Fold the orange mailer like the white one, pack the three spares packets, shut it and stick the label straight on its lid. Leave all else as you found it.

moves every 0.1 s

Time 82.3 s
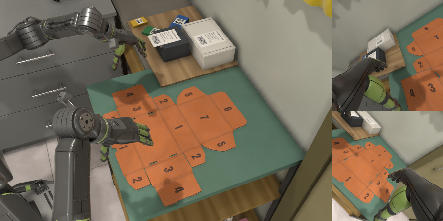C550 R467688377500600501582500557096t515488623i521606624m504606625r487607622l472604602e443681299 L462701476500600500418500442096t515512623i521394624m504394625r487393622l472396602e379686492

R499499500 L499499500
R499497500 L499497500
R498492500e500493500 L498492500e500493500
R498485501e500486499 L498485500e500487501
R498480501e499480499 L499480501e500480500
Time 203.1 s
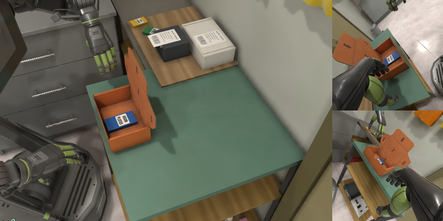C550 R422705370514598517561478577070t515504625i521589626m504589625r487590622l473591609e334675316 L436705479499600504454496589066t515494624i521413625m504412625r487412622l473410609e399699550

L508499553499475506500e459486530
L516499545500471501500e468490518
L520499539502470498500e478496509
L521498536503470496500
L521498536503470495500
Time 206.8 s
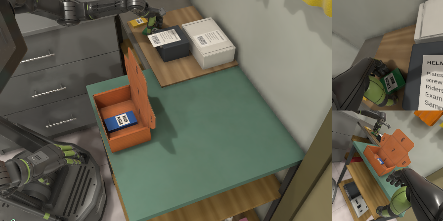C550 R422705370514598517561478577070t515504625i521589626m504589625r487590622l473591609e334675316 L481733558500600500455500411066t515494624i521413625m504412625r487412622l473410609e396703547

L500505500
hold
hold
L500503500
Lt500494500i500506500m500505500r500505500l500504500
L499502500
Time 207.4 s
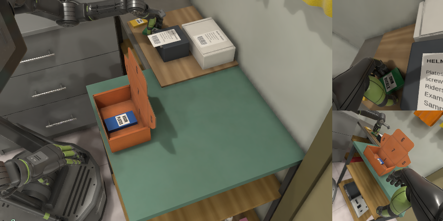C550 R422705370514598517561478577070t515504625i521589626m504589625r487590622l473591609e334675316 L481734558500600501455501411064t515493624i521415625m504413625r487415622l473413610e396704547

L499501499r500505500l500504500
L500500499t500495500i500505500m500505500r500505500l500504500
Lt500495500i500505500m500505500r500505500l500505500
Lt500496500i500505500m500505500r500505500
Lt500496500i500505500m500505500r500505500l499504500
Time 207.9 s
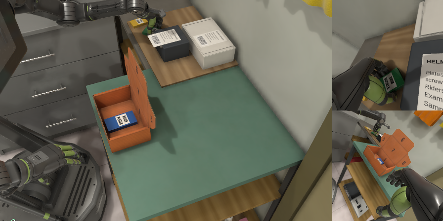C550 R422705370514598517561478577070t515504625i521589626m504589625r487590622l473591609e334675316 L481734558500600500455500411052t515486624i521420625m504420625r487422622l473420609e396704547

Lt500496500i500505500m500505500r500505500l500504500
L499500500t500501500i500505500m500505500r501500500l500505500
Li500505500m500505500r500499500l500505500
Li500505500m500499500l500504500
Li500505500l500505500
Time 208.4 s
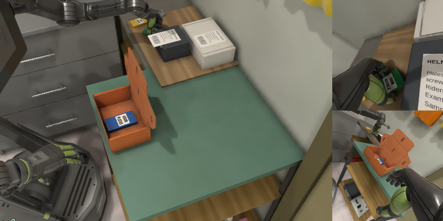C550 R422705370514598517561478577070t515504625i521589626m504589625r487590622l473591609e334675316 L481734558500600500455500411050t516488624i521423626m504423625r487423622l473427609e396704547

L499500499i500505500l500505500
Li500506500l500505500
Lt500496500i500502500m500501500r500501500l500497500
L500500499t500490499i500505499m500502500
Lt500485498i500508498m500504499r500502500
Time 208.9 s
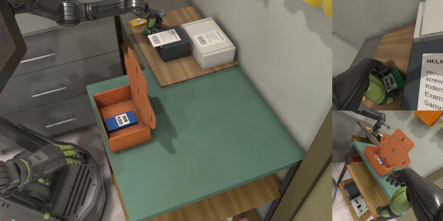C550 R422705370514598517561478577070t515504625i521589626m504589625r487590622l473591609e334675316 L481734558500600500455500411047t515485624i521423626m504423625r487423622l473427609e396704547

L500499500t501485498i500510498
L500499500t501485498i499511498m500505499r500503500l500501500
hold
L500500500
Lr501503499
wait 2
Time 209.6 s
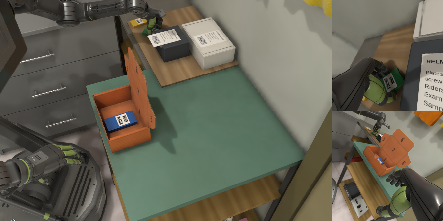C550 R422705370514598517561478577070t515504625i521589626m504589625r487590622l473591609e334675316 L481734558500600500455500411046t516485624i521424625m504424625r488425621l473428609e396704547

L500485500
L499469500
L500457501
L499452500
L499448498
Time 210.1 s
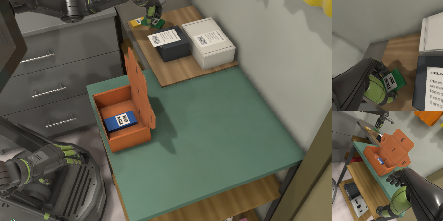C550 R422705370514598517561478577070t515504625i521589626m504589625r487590622l473591609e334675316 L481717558500600500455500411046t516485624i521424625m504424625r488425621l473428609e400699549

L496449494500501500500
L490460483500504500500t499485498i500510499r500501500e508485508
L484472473500507500500e495471526
L479482465500508500500e488458536
L471493454500510500500e487460530
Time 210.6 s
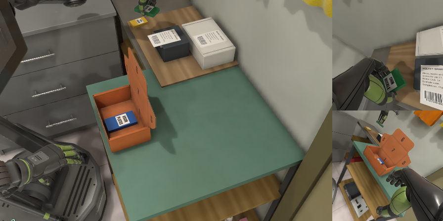C550 R422705370514598517561478577070t515504625i521589626m504589625r487590622l473591609e334675316 L475698547501600501448501415046t515485624i521425626m504424625r488425622l473428609e402685559

L465503443499513500500e491469519
L464507439499514501500e500473512
L466506441499513501500e510474506
L470505449498511502500e517474500
L474505456498510504500e522473497
